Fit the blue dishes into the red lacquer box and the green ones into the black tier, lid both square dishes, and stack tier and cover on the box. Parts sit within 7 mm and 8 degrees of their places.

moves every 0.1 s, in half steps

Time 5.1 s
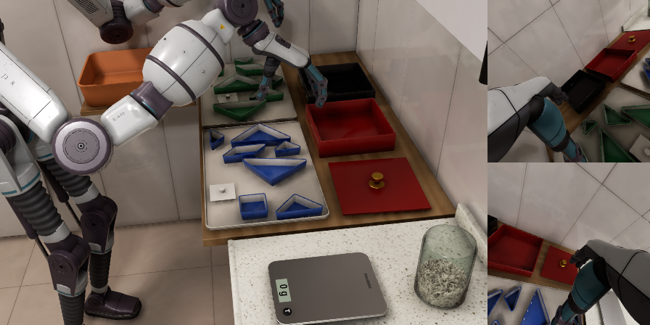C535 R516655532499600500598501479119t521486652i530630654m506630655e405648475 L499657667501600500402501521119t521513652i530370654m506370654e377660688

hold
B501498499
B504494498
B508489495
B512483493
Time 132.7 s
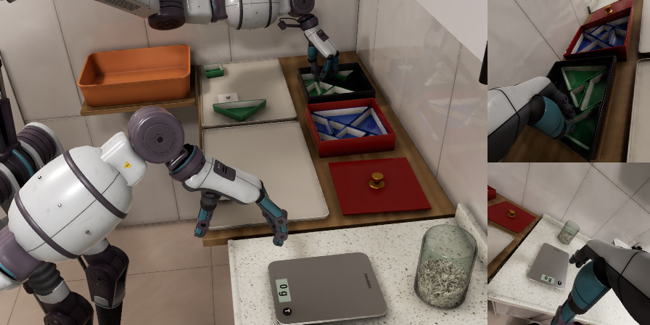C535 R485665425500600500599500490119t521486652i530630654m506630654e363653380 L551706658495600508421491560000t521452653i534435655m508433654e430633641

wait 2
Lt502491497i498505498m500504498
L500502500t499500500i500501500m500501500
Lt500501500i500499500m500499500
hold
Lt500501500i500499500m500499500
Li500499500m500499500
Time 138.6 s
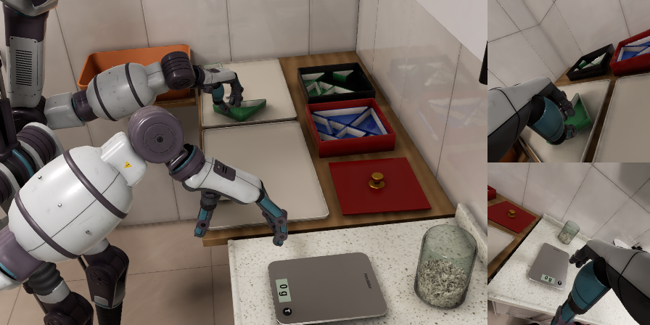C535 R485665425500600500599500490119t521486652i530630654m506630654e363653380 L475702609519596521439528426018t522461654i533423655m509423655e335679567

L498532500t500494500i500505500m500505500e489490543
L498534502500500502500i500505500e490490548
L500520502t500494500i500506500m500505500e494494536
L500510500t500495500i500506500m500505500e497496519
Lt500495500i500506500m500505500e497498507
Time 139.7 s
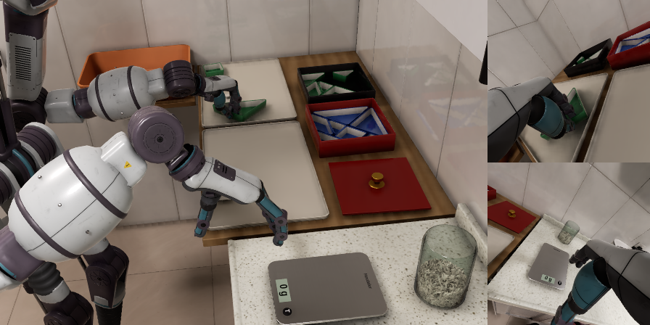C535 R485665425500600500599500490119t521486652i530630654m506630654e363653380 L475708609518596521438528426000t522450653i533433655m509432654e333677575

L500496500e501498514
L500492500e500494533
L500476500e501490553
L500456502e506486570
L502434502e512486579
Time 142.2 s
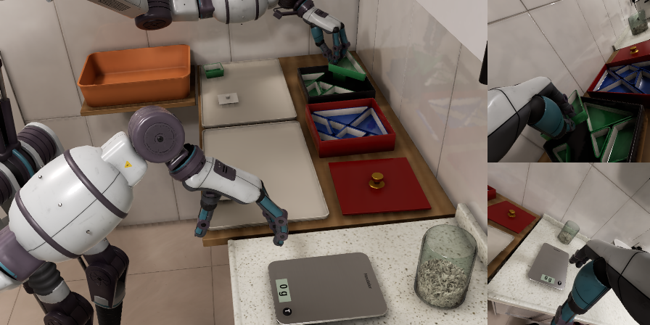C535 R485665425500600500599500490119t521486652i530630654m506630654e363653380 L562683647523596485420528553000t522450653i534433655m509432654e421633646

L541498523500520500500e586466479
L533496516500514500500
L520496509500508500500
hold
L498500500502500500500
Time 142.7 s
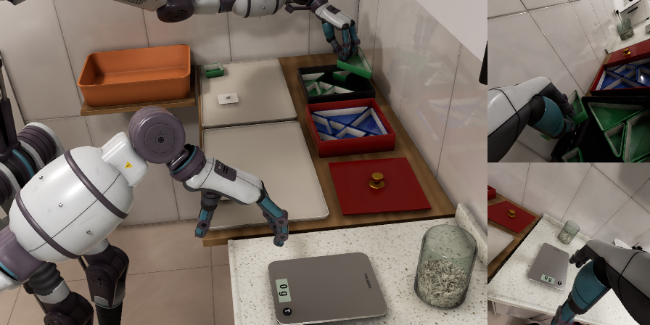C535 R485665425500600500599500490119t521486652i530630654m506630654e363653380 L569683650521596482427528562000t522450653i534433655m509432654e437627641

hold
L500502500
L500516500495498495500
L498534498492498489500t504477491i497514494m498511495
L496556499492498491500
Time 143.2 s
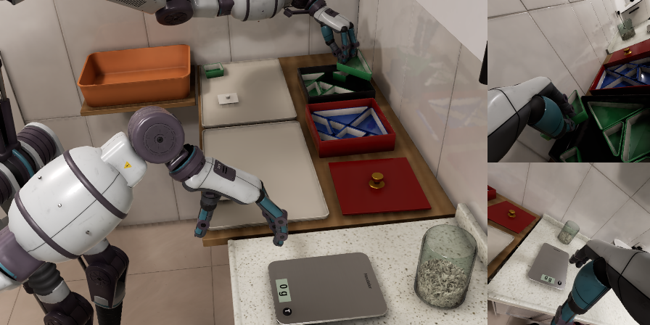C535 R485665425500600500599500490119t521486652i530630654m506630654e363653380 L568685650524595481427530561000t522450653i534433655m509432654e436630640

L500566500497498494500
L502570502
L502564502
L502550502
L502534502
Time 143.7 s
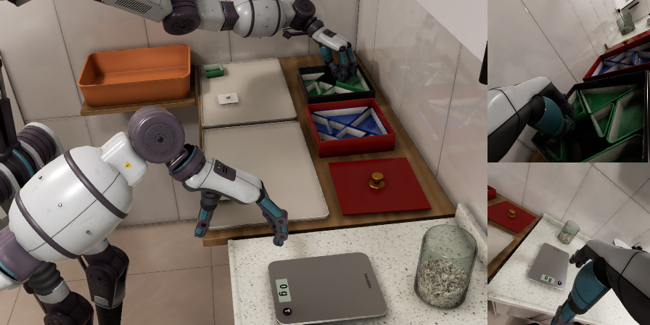C535 R485665425500600500599500490119t521486652i530630654m506630654e363653380 L569703650527594478428534560000t522450653i535433655m508432654e442633632

L502518502500500500500
hold
hold
L500500500t503481493i497511496m500509496
Lt501493498i499504499m500503499
Lt500501500i500499500m499500500
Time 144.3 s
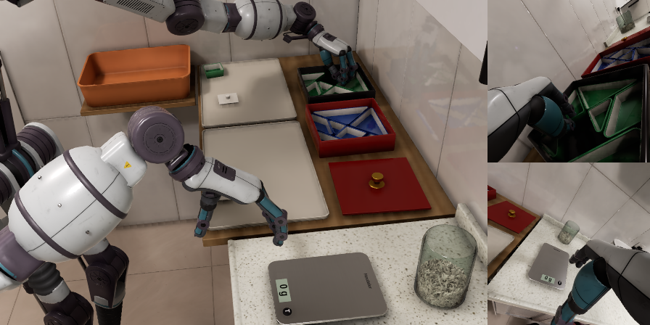C535 R485665425500600500599500490119t521486652i530630654m506630654e363653380 L569706650527594479428534560000t522451653i535433655m509432655e444633631

Lm499499500
hold
Lt500500499i500499500m500499500
Lt500502500i500497500m500497500
Lt500506499i500492499m500493499
Lt500510500i499491499m501492499
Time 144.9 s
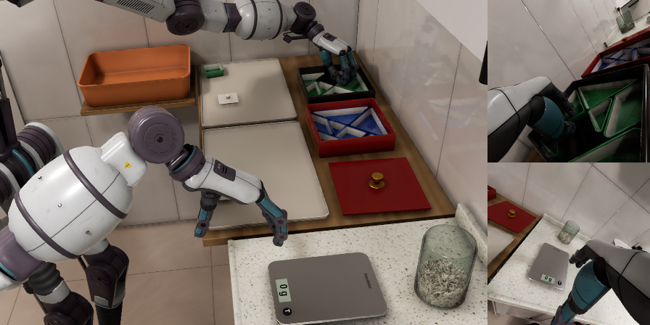C535 R485665425500600500599500490119t521486652i530630654m506630654e363653380 L569706650527594478428534560009t522456653i535427654m508426654e444633631

Lt499507500i499494500m501495500
Lt499503500
hold
L500498500
L500484500
L500464500
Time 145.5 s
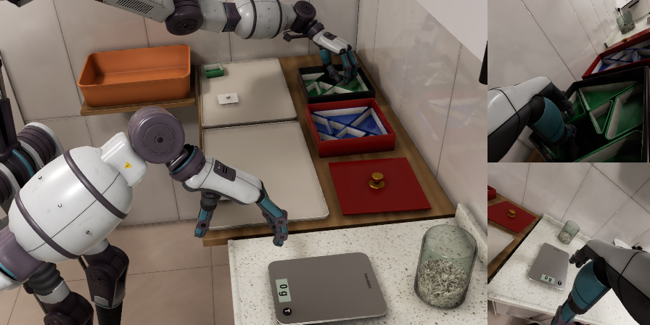C535 R485665425500600500599500490119t521486652i530630654m506630654e363653380 L569705650527594478428534560018t521461653i534423655m509423655e443633631

L500440500t500500501
L498426500
L498430500
L500446500e480486526
L502472498e491490516
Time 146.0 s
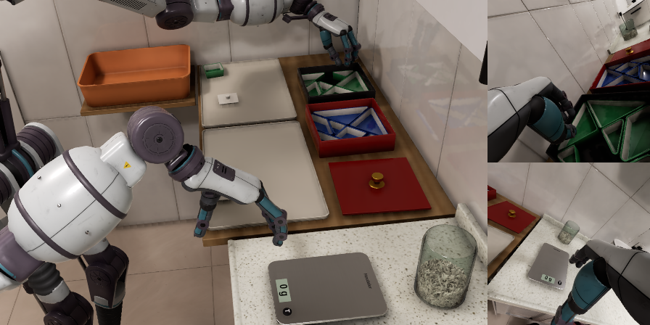C535 R485665425500600500599500490119t521486652i530630654m506630654e363653380 L569689650527594479427534560018t521461654i534423655m509423655e436631639

Le497496505
hold
hold
L487500504500498500500t500501500m500499500
L471500509500494502500t500504500i500496500m500496500
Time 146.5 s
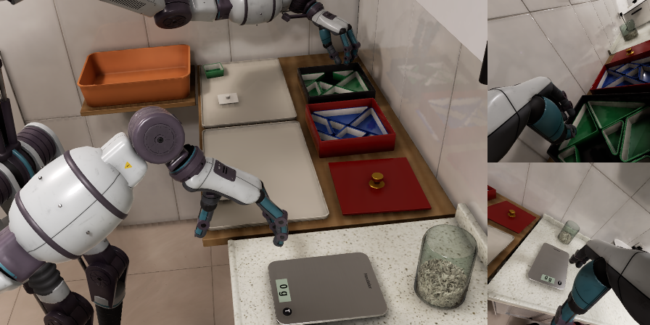C535 R485665425500600500599500490119t521486652i530630654m506630654e363654380 L567687651527594479427534559019t521461654i534423655m509422655e434631640

L448500517503488504500t500508500i500493500m500493500e428530519
L431498523503484506500t500510500i500490500m500490500e410550508
L410500528503478506500t500511500i500489500m500489500e397572492
L397500535503474508500t500511500i500489500m500489500e387566492
L387500541504474509500t500511500i500489500m500489500e377544504
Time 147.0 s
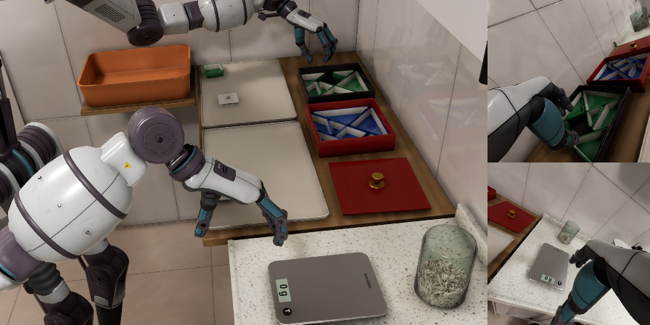C535 R485665425500600500599500490119t521486652i530630654m506630654e363653380 L549687658525596486417529547045t521474654i534409655m509409655e410644642

L383500541504474509500t500512500i500489500m500489500e373522515
L381502540504472511500t500512500i500489500m500489500e374514512
L385498539504472511500t501512500i500489500m500489500e383510505
L385500539502472512500t501509500i500491500m500491500
L385504539502472512500
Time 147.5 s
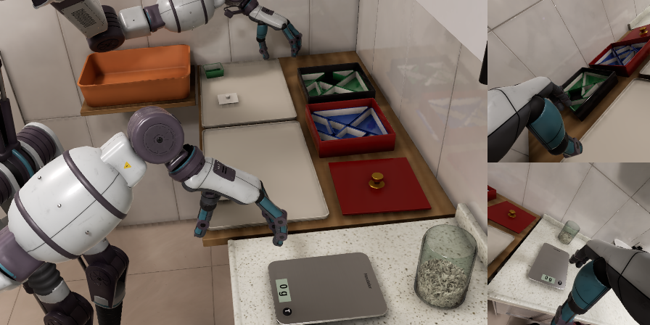C535 R485665425500600500599500490119t521486652i530630654m506630654e363653380 L515687671518598496404519523081t522493654i534391655m509391655e378649645

L385506539500474512500
L383514541500474512500
L383522541500472510500
L383528539500472510500
L385530539500472512500
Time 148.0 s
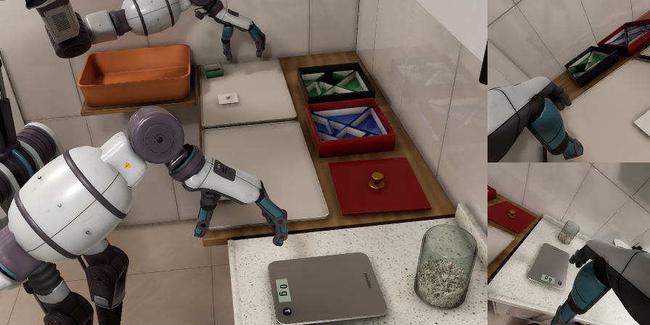C535 R485665425500600500599500490119t521486652i530630654m506630654e363653380 L484692683510600500401510498084t522494654i534390655m509390655e352650640

L385532541498472513500
L393534540498474511500
L404532533500478510500e446504469
L429524525499484508500
L456516516499490506500
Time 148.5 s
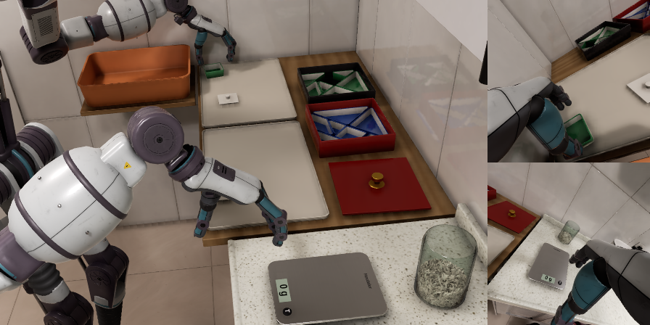C535 R485665425500600500599500490119t521486652i530630654m506630654e363654380 L460699692502600500402502479084t522494654i534390655m509390655e335651633

L479508508
L492506503500498502500
hold
hold
L500518498t500501500m500501500
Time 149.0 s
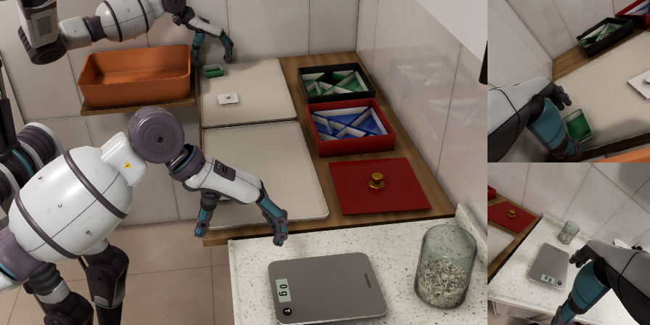C535 R485665425500600500599500490119t521486652i530630654m506630654e363654380 L458700693501600500403501477084t522494654i534390655m509390655e334651632

L499536496t500498500i500503500m500504500
L498538498500498500500t500497500i500504500m500505500
L500524500m500505500
Lt500497500i500504500m500505500
Li500504500m500505500
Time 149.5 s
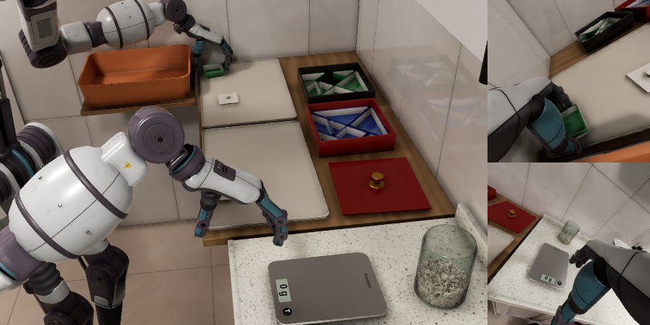C535 R485665425500600500599500490119t521486652i530630654m506630654e363654380 L458707692501600500403501476076t522492654i534394655m509396655e335653630

L500500500t499497500i500504500m500505500
Lt499497500i500504500m500505500
Li500505500m500505500
Lt500497500i500505500m500505500
L500498500t500502500i500505500m500500499
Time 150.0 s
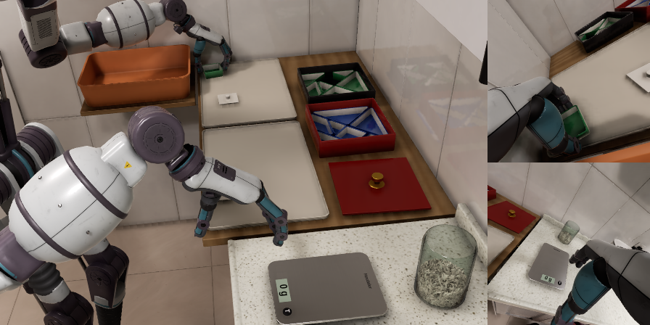C535 R485665425500600500599500490119t521486652i530630654m506630654e363654380 L458707692501600500403501476066t521489654i534402655m509402655e335653630

L500494500i500505500m500499500
L502478500t500499500i500501500m500502500
L508458497500502500500t501492500i500501500m500504500
L525438491500506500500t501487499i499503499m500506499
L546428484500512502500t501487499i499506499m500507498
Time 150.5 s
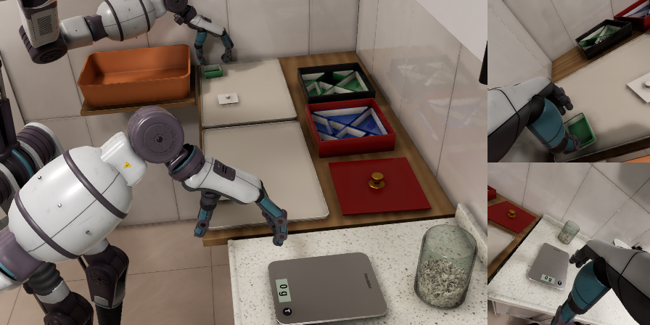C535 R485665425500600500599500490119t521486652i530630654m506630654e363654380 L461697691501600500402501479055t522481653i533405654m509407654e335650633

L573444475500520502500t500489499i500508499m500508499
L592464469500524500500t499501500i501500500m500500501
L567486480500518500500t499500500i501501500m500500501
L527496491t500498501i500503501m500503501
Lt500496500i500504500
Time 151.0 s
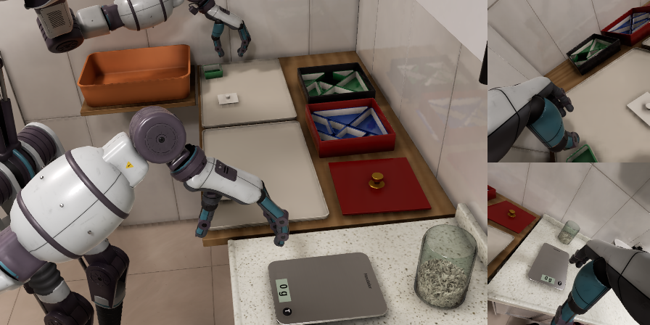C535 R485665425500600500599500490119t521486652i530630654m506630654e363654380 L476691686500600501400500492046t521477653i534410654m509411654e346646642

Lt500495500i500504500m500505500
Lt500495500i500505500m500505500
Lm500505500
Lt500496500i500504500m500505500
Lt500495500i500505500m500505500
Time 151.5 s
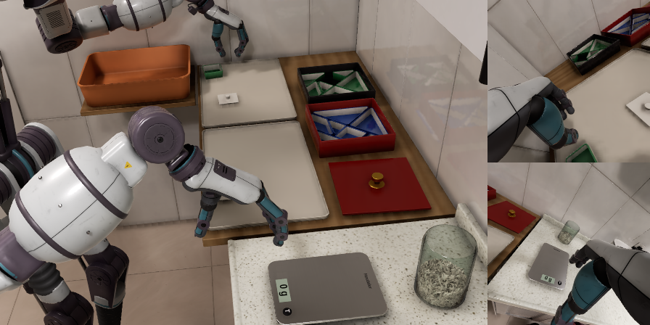C535 R485665425500600500599500490119t521486652i530630654m506630654e363654380 L475690686500600500400500492032t522470653i534417655m509419655e346647641

Li500505500m500505500
Lt500495500i500505500m500505500
Lt500495500i500505500m500505500
Lt499495500i500505500m500505500
Lt499495500i500505500m500505500
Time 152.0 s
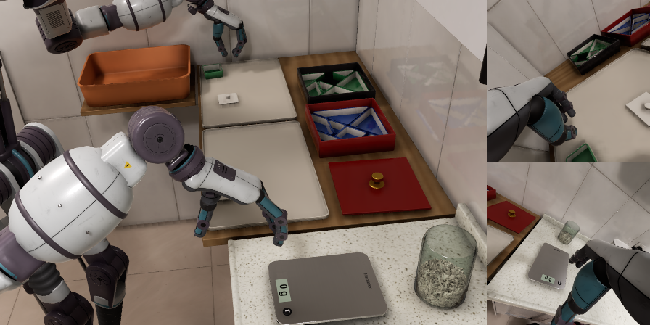C535 R485665425500600500599500490119t521486652i530630654m506630654e363654380 L475690686501600500400501492017t522463653i534425655m509427655e346647641

Lt500495500i500505500m500505500
Lt500495500i500505500m500505500
Lt500495500i500505500m500505500
Lt500495500i500506500m500504500
L500500500500498500500t500501500i500496500m500494500
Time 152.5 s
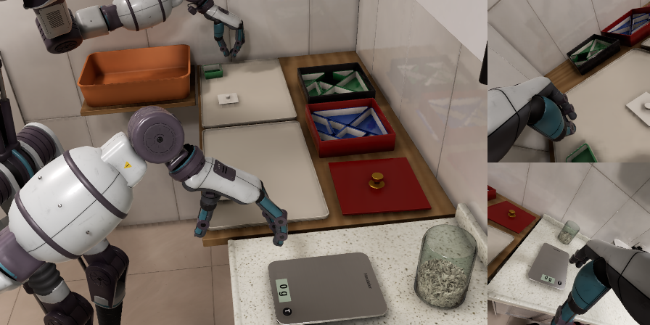C535 R485665425500600500599500490119t521486652i530630654m506630654e363654380 L475690686501600500400501492001t522455653i534433655m509434655e346647641

L498500500500492500500t500506500i500491500m500489500
L494500501500482500500t500510500i500486501m500486500
L488500502500468500500t500511500i500487500m500487500
L483498505500454500500t500511500i500489500m500488500
L479500506500442500500t500511500i500489499m500489500
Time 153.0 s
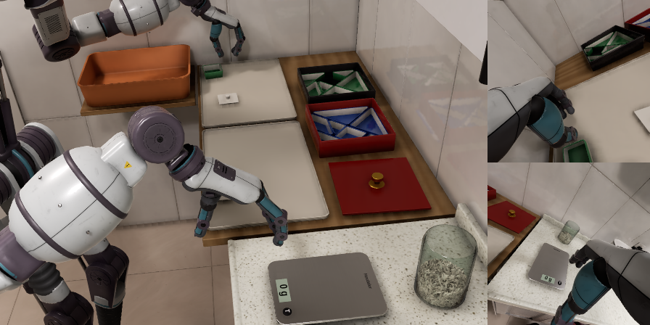C535 R485665425500600500599500490119t521486652i530630654m506630654e363654380 L472690687500600500406500465033t521469653i534415655m509415655e344651636

L477498506502436500500t500512500i500489500m500489500
L476500504502434500500t500512500i500489500m500489500
L476500504502434502500t500512500i500489500m500489500
L477504506500434502500t500512500i500489500m500489500
L477508506502434502500t500512500i500489500m500489500
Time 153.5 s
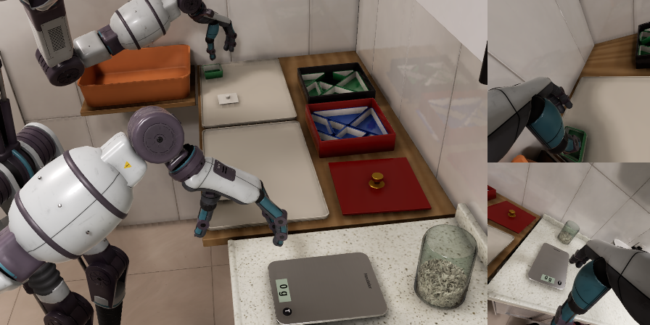C535 R485665425500600500599500490119t521486652i530630654m506630654e363654380 L466691689501600499443500418069t521487654i534397655m509397655e347664622

L477514506502434502500t500510500i500491500m500491500
L476520504500434502500t500506500m500494500
L476524504500434502500
L477528506503436504500
L481528506503442504500
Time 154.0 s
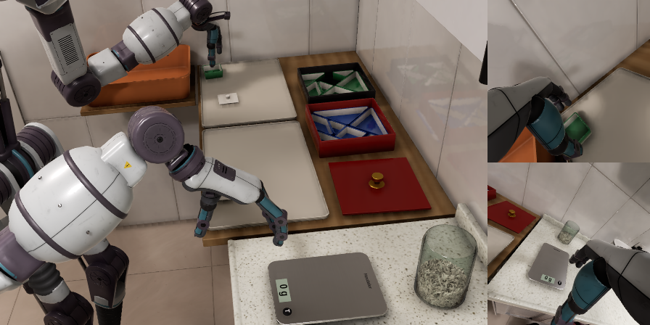C535 R485665425500600500599500490119t521486652i530630654m506630654e363654380 L459696690502600500498500400084t521495653i534390655m509390655e361675607

L484526503501450504500
L488518502500466502500
L494512503500480502500
L496506501500490502500
L500502500
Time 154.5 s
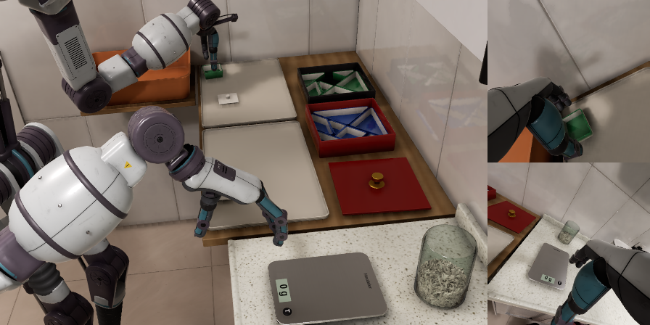C535 R485665425500600500599500490119t521486652i530630654m506630654e363654380 L457700691501600500521499402084t521495653i534390655m509390655e369678602

hold
hold
L500520500500500502500t500498500i500501500m500502500
L500536502t500496500i500504500m500505500
L500538502e493502495
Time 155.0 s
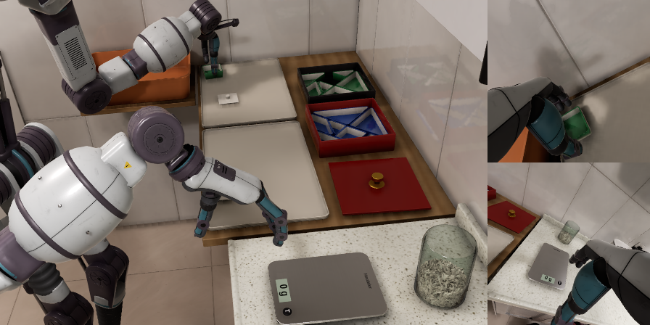C535 R485665425500600500599500490119t521486652i530630654m506630654e363654380 L457704691500600500521500402081t521493653i534392655m509392655e369678601

L502524500t500496500i500504500m500505500
L500512500t500496500i500504500m500505500
Li500504500m500505500
Lt500497500i500504500m500505500
Lt500496500i500505500m500505500
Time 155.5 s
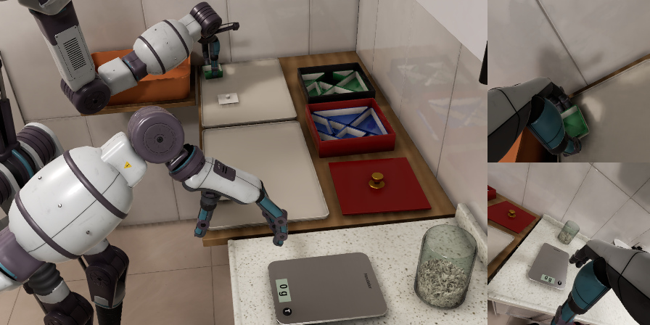C535 R485665425500600500599500490119t521486652i530630654m506630654e363654380 L457707691500600500521500402069t521488653i534398655m509399655e369678601

Li500505500m500505500
L500494498t500501500i500505500m500500499
L502478498500502500500t500498500i500501500m500501500
L506458497500504500500t500493499i500502499m500503499
L521438494500514500500t501487499i499503499m500506499
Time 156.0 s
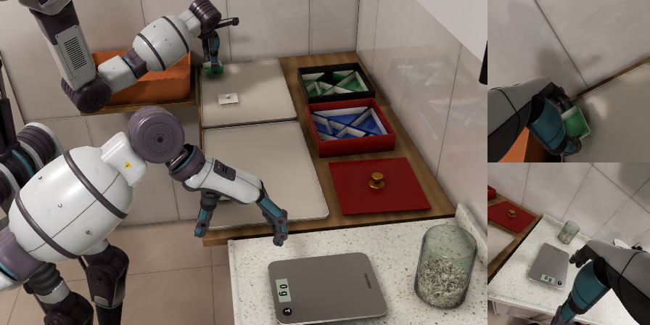C535 R485665425500600500599500490119t521486652i530630654m506630654e363654380 L458701690500600500519500402065t521487653i534401654m509401655e369678602

L539428489500526502500t501487499i499505499
L560442481500540502500t501487500i499507500m500508499e500480543
L577464474500552500500e495480541
L588484470498560500500t500488499e495480541
L592496469498564500500t500487499
